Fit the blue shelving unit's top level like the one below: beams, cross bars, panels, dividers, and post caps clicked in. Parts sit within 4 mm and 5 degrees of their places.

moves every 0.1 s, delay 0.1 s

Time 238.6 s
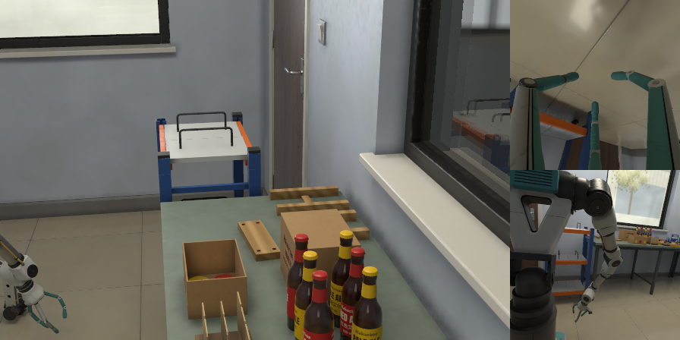C519 R313858818537591521470490595070t500459699i536521699m464521699e259709776

hold
R499500500
hold
hold
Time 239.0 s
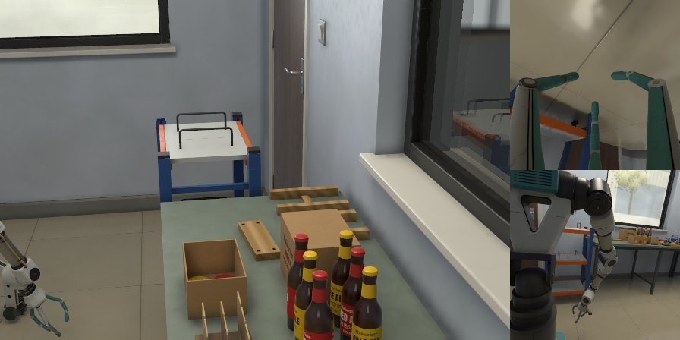C519 R314861818537590520470491595070t500459699i536521699m464521699e262711783

hold
Rt500506502i498499502m502499502
Rt500534506i489496507m510494507
Rt500568501i482495512m523486512
Rt500589483i466487510m530481510
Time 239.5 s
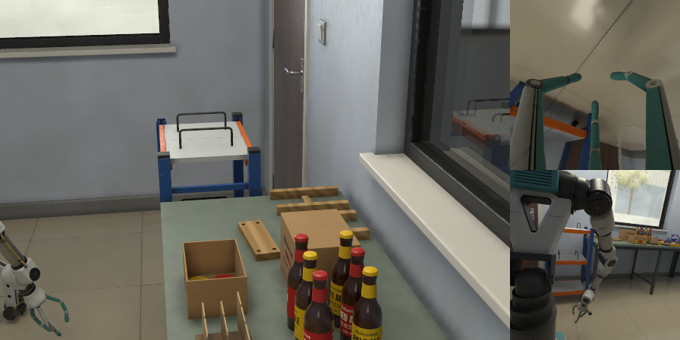C519 R314861818537590520470491595057t500472703i533520703m467519703e262711783

Rt500578470i472489504m522486505
Rt500546474i483493500
Rt500514490i491496499m508495499
Rt500506495i492496499
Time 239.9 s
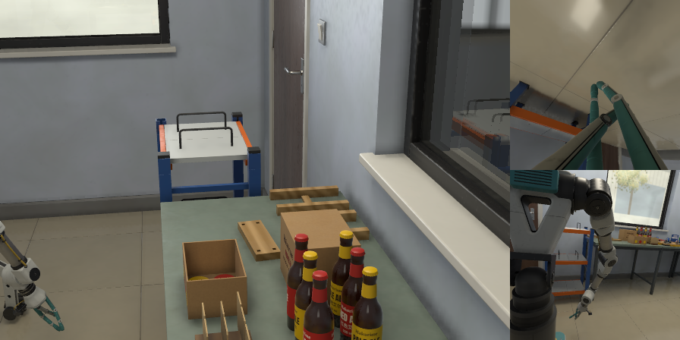C519 R314861818537590520470491595047t500574678i502509713m494502713e262711783

Ri497498500m504499500
Rt500503497i497497499m502501500 B501502500
Ri498497499 B503507501
B506515502
